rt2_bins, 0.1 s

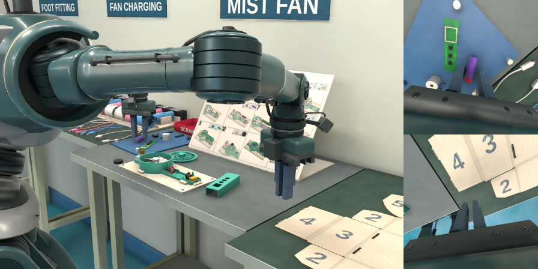R 439 -339 98, 0 0 -100, 3 -100 0, 10. L 429 426 32, 0 0 -100, -64 77 0, 28. Base. Camera -109 -980 452, 47 84 -27, 87 -49 0

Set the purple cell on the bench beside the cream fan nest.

0 128 128 128 128 128 128 231 128 128 127 128 128 128 190 128 128 128
